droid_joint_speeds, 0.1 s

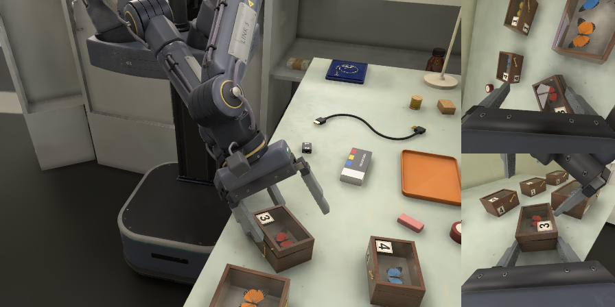R joints -45 112 -8 24 55 -12 124, 607 386 20, 70 57 -43, 63 -77 0, 69. L joints 10 66 -3 53 -64 55 -150, 669 432 92, 16 57 -80, 16 -82 -55, 110. Torso joints 534. Camera 1175 461 561, -80 -20 -56, -24 97 -1

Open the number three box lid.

[0.00, 0.00, 0.00, 0.00, 0.01, 0.00, 0.00, 0.46, 0.21, -0.31, 0.18, 0.22, 0.24, -0.18, 0.08, 0.00, 0.000]
